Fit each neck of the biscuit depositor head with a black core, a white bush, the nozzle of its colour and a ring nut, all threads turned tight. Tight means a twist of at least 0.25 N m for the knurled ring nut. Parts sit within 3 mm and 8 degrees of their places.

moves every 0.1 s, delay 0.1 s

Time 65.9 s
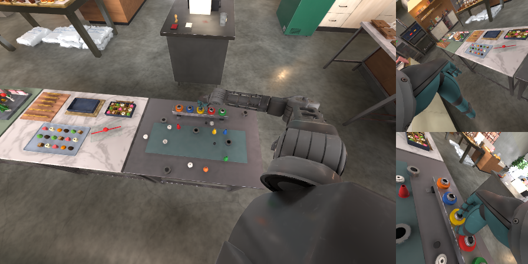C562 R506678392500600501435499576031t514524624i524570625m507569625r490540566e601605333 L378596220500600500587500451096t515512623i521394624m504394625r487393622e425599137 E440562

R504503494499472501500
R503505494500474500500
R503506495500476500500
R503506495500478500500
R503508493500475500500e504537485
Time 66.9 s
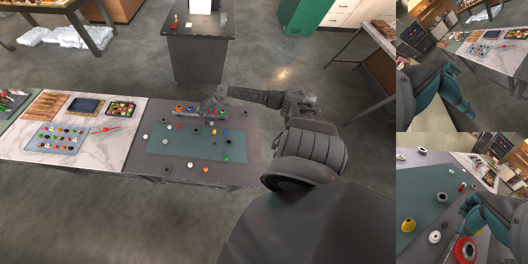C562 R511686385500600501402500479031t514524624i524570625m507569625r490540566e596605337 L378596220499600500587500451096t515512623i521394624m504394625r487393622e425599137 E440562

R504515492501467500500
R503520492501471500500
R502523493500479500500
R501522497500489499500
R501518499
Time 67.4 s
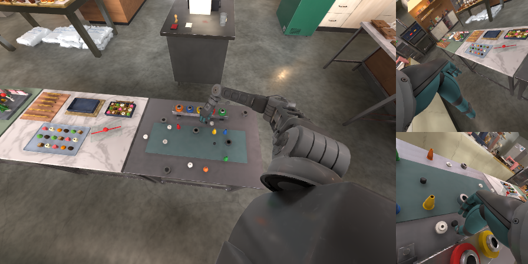C562 R512695380499600501428500431031t514524624i524570625m507569625r490540566e582614337 L378596220499600500587500451096t515512623i521394624m504394625r487393622e425599137 E440562

R501512500
R500507500
hold
hold
hold
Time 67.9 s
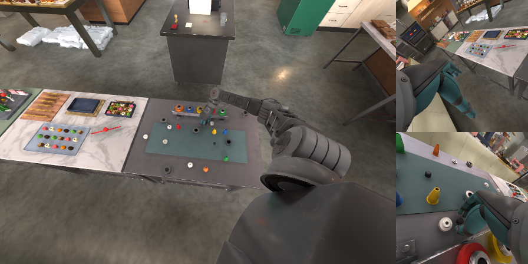C562 R513701380500600502429501429031t514524624i524570625m507569625r490540566e578617337 L378596220499600500587500451096t515512623i521394624m504394625r487393622e425599137 E440562

Rt501505500i500495500m500495500
hold
Rt500505500i500495500m500495500
Rt500504500i500495500m500495500
Rt500504500i500495500m500495500
Rt500504500i500495500m500495500
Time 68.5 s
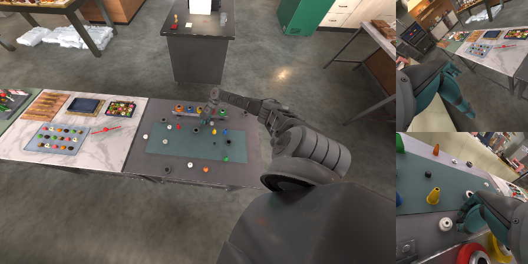C562 R513701380500600502429501429018t515530624i524563626m507562625r490540566e579617337 L378596220499600500587500451096t515512623i521394624m504394625r488393622e425599137 E440562

Rt500504500i500494500m500495500
Rt500499500i500494500m500499500
Rt500502499i500499499m500498499
Rt500507498i499498499m499497498
Rt501513497i499498499m499495498r500500497
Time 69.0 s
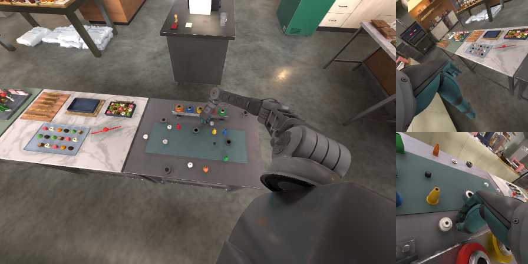C562 R513701380500600502429501429013t515530625i524558626m507559625r490540566e579617337 L378596220499600500587500451096t515512623i521394624m504394625r488393622e425599137 E440562

Rt501510498i499497499m499496499
R500497500i499496499r500500497
R500492501i499495498m500495498r500500497
R502482504500503500500
R504470508500509500500t501509497r500500497
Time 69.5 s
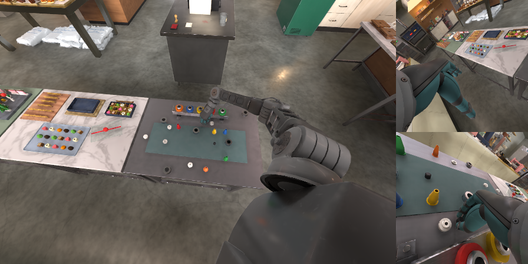C562 R513699381500600502429501430011t515533624i524558626m506559626r490541561e579616337 L378596220499600500587500451096t515512623i521394624m504394625r487393622e425599137 E440562

R507463513500517500500r500500497e528474505
R510462520500525501500e531470504
R512467524500531501500r500501497e530471501
R513476525499533500500t501510497i499495498e525476498
R512486523500531500500t501512497i499494498m500494497e519482498
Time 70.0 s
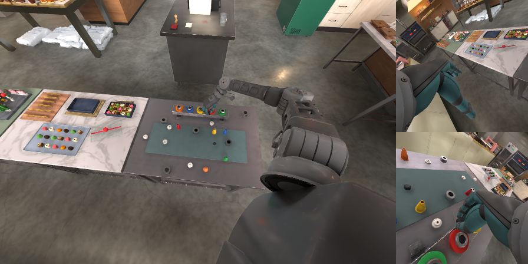C562 R517680390500600502407500464011t515533624i524558625m506558626r490541557e594603339 L378596220500600500587500451096t515512623i521394624m504394625r487393622e425599137 E440562

R509496520500526501500r500501499e514490495
R508502515500520501500
R505504509500513500500r499502499
R502503505500506500500
R501501502501502500500
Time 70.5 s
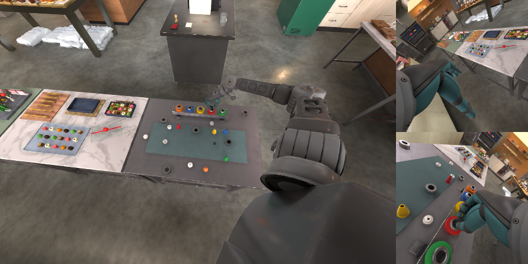C562 R521679398499600501400499502010t515533624i524558625m506558625r490543556e600598337 L378596220499600500587500451096t515512623i521394624m504394625r487393622e425599137 E440562

R500500500
hold
hold
R500503500
R500506499
R500507499
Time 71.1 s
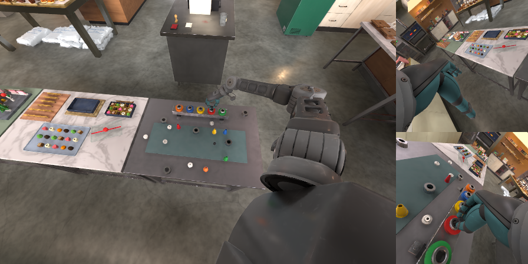C562 R521679398499600502400499503010t515533624i524558625m506558625r489544555e600598337 L378596220499600500587500451096t515512623i521394624m504394625r487393622e425599137 E440562

R500507500
R500506500
R500504500
R500502500
hold
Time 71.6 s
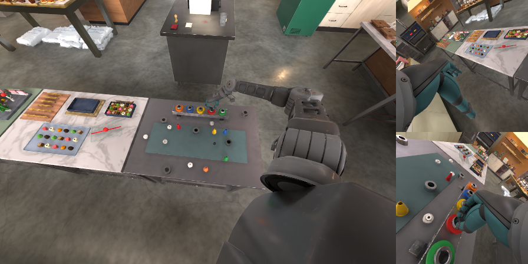C562 R521683398499600502400499503010t515533624i524558625m506558625r489544555e599600337 L378596220499600500587500451096t515512623i521394624m504394625r487393622e425599137 E440562

hold
Rt500509498i499496499m500496499
Rt500503499i500499499m500499499
Rt500499500i500501500m500501500
Rt500497500i500503500m500503500
Rt500495500i500505500m500505500
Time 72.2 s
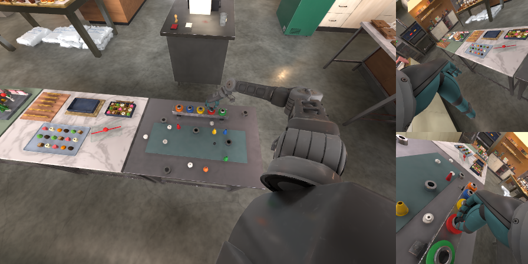C562 R521683398499600502400499503013t515531625i524559625m506560625r489544555e599600336 L378596220499600500587500451096t515512623i521394624m504394625r487393622e425599137 E440562

Rt500491500i500511500m500511500r500498504
Rt500494500i500508500m500509500r500499505
Rm500505500r501497507
Rr501498507
Rr500499505
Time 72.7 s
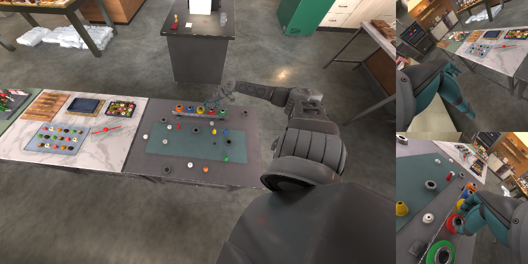C562 R521683398499600502400499503031t515524625i524569625m507570625r490541561e599600337 L378596220499600500587500451096t515512623i521394624m504394625r488393622e425599137 E440562

Rr500500503
Rt500501500
R500498500
R501494500
R501491498500502500500
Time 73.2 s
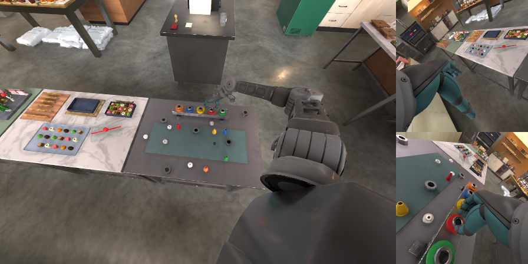C562 R521682398499600502400499503030t515524625i524569625m507570625r490540566e599600337 L378596220499600500587500451096t515512623i521394624m504394625r487393622e425599137 E440562

R501490489500508500500e515488495
R502491480499514499500e523491486
R503496471499519499500e527499477
R502500466500523500500e528508469
R502502462500525501500e526515464
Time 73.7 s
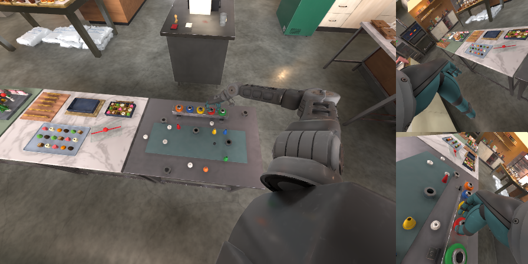C562 R522679388501600501403500525030t515525625i524569625m507570625r490540566e608597331 L378596220499600500587500451096t515512623i521394624m504394625r487393622e425599137 E440562

R503504462500526501500e522523459
R503505461500527500500e515533452
R502507458500529500500e507545441
R501509455500531500500
R502512454500531500500
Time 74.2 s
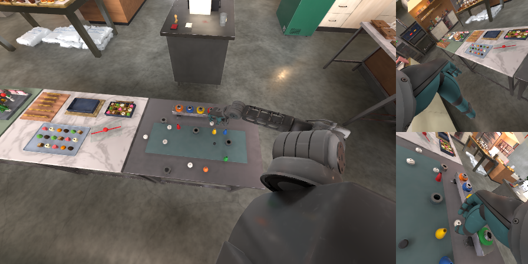C562 R524681366499600501428499569030t515525625i524569625m507570625r490540566e618612306 L378596220499600500587500451096t515512623i521394624m504394625r487393622e425599137 E440562

R502514454501531500500
R502520456501530499500
R502524460500527499500e476521445
R501524470500520499500e487508470
R502522482500513499500e495503489
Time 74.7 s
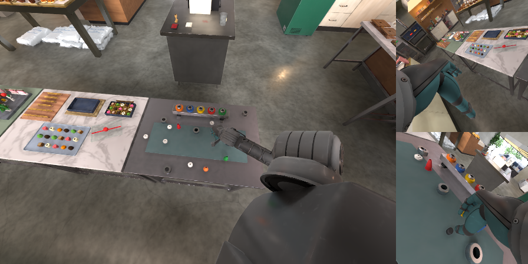C562 R525691343499600501474499597030t515525625i524569625m507570625r490540566e609632270 L378596220499600500587500451096t515512623i521394624m504394625r487393622e426599138 E440562

R502520490500507500500e500501501
R500516495500503500500e501500504
R501511499e502499506
R500506500e503499507
R500503500e502499505
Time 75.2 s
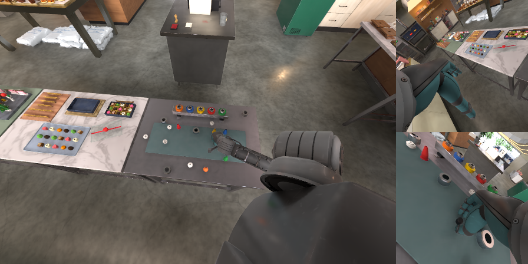C562 R525700339500600501483499599030t515525625i524569625m506570625r490540566e608632268 L378596220499600500587500451096t515512623i521394624m504394625r487393622e425599137 E440562

R500501500e501499502
hold
hold
Rt500506500i500495500m500495500
hold
Ri500495500m500495500
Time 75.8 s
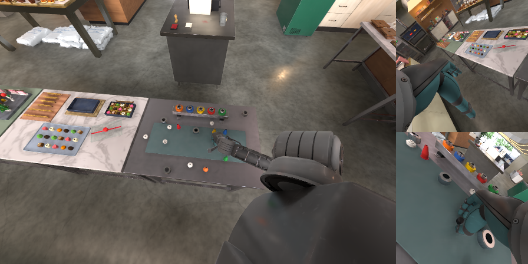C562 R525700339500600501483499599025t515527625i524567625m506567626r490540566e608632269 L378596220499600500587500451096t515512623i521394624m504394625r487393622e425599137 E440562

Rt500505500i500495500m500494500
Rt500505500i500495500m500495500
Rt500505500i500495500m500494500
Rt500503500i500495500m500494500
Rt500503499i499498499m500498499
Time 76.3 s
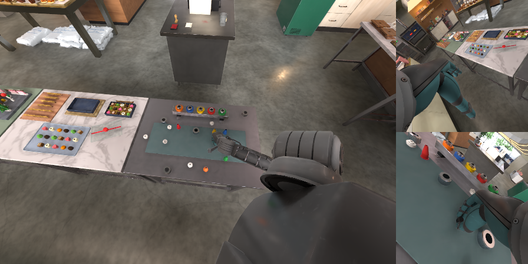C562 R525700339500600501483499599013t515533625i524560626m507560626r490540566e608632269 L378596220499600500587500451096t515512623i521394624m504394625r487393622e425599137 E440562

Rt501508497i499497499m500497498r500500499
Rt501513495i499496498m499496497r500500497
R500499500
R500494501i499494498m499494497r500500497
R501488503t501511497r500500497
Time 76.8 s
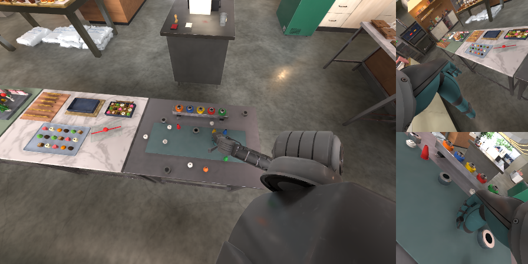C562 R525700339500600501483499599010t515535624i524560625m506560625r490541563e608632269 L378596220499600500587500451096t515512623i521394624m504394625r487393622e425599137 E440562

R503481511
R506476520500501500500r500500497
R508473531
R510473538500502500500i498493498r500501497e505496526
R512477543e504495529
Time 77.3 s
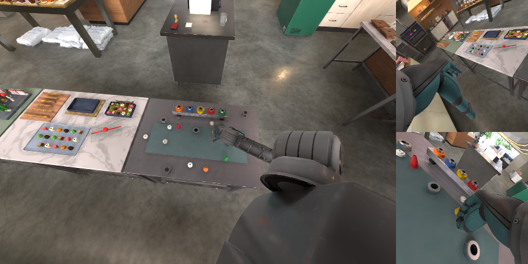C562 R528688349500600501484499599010t515535624i524560625m506559625r490541559e610631274 L378596220499600500587500451096t515512623i521394624m504394625r487393622e425599137 E440562

R513482545500502500500e501496529
R513486546m500496499r500501499e499497528
R513489547501502500500e498496528
R513491548501502500500
R513493547
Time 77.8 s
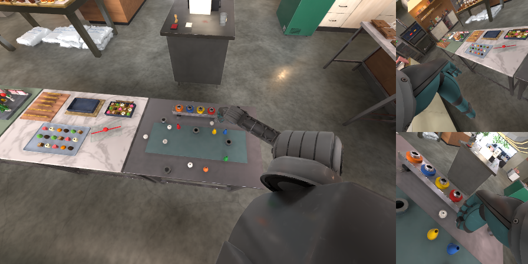C562 R535680374500600501488499599010t515535624i524560626m506559625r490542557e611628290 L378596220499600500587500451096t515512623i521394624m504394625r487393622e425599137 E440562

R512495543500501500500
R510497537500502500500
R508501528
R505503519
R504504510
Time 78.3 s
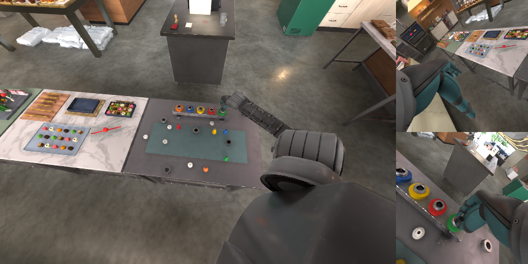C562 R540678394500600501490499599010t515535624i524560626m506559625r490542557e607627302 L378596220499600500587500451096t515512623i521394624m504394625r487393622e425599137 E440562

R502503506
hold
hold
Rt500510497m501495498r500501499
hold
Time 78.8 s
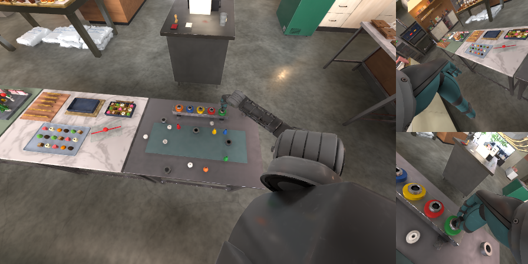C562 R541679396500600501490499599010t515535624i524560626m506559625r490542557e606627304 L378596220499600500587500451096t515512623i521394624m504394625r487393622e425599137 E440562

R500501499
R500503498
R500506498
R501507499
R500507500
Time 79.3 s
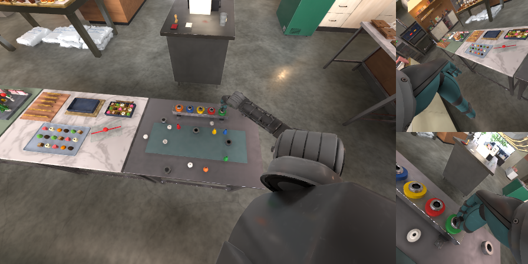C562 R541681396500600501490499599010t515535624i524560626m507559625r490543556e606627303 L378596220499600500587500451096t515512623i521394624m504394625r487393622e425599137 E440562

R500506500
R500504500e501499501
Re501498501
hold
hold
